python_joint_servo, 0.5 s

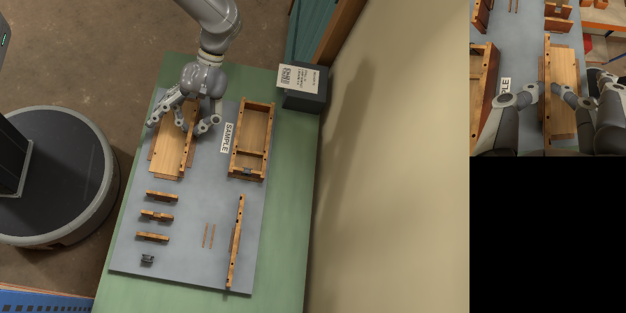R joints -41 63 -55 83 -8 78 159, 634 -74 72, -20 -56 -80, -98 18 12, 6, tips 0 -17 175, 30 99 175, 0 13 177, -30 96 176. Torso joints 726. Base. Camera 672 -510 969, 8 37 -93, 100 2 9
arm.servo_j([-0.713, 1.094, -0.967, 1.455, -0.137, 1.353, 2.778])
arm.gripper.move(0.006)
arm.move_thumb(0.000, -0.017, 0.175)
arm.move_index(0.030, 0.099, 0.175)
arm.move_middle(0.000, 0.013, 0.177)
arm.move_ring(-0.030, 0.096, 0.176)
torso.move(0.726)
base.move(0.000, 0.000, 0.000)

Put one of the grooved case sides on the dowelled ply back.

arm.servo_j([-0.711, 1.109, -0.960, 1.457, -0.123, 1.337, 2.788])
arm.gripper.move(0.000)
arm.move_thumb(0.000, -0.008, 0.172)
arm.move_middle(0.000, 0.001, 0.172)
arm.move_ring(-0.030, 0.095, 0.176)
